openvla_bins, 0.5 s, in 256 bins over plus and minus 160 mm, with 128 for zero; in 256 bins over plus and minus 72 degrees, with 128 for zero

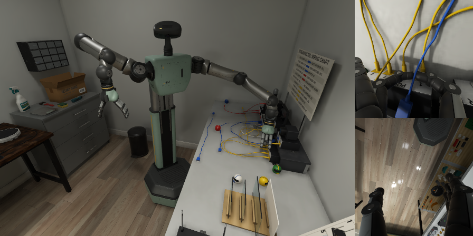R -359 -20 952, 2 88 47, 100 -5 6, 126, tips 0 -75 145, 23 74 147, 0 74 147, -23 74 147. L 612 191 1190, -13 98 17, 43 -10 90, 0, tips 0 11 129, 23 -103 129, 0 -6 131, -23 -104 128. Base. Camera 764, -2 -89 -46

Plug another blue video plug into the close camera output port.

128 128 128 128 128 128 255 128 128 128 128 128 128 128 128 128 128 128 128 128 128 128 128 128 128 0 128 124 126 128 129 128 128 134 124 128 128 128 128 128 128
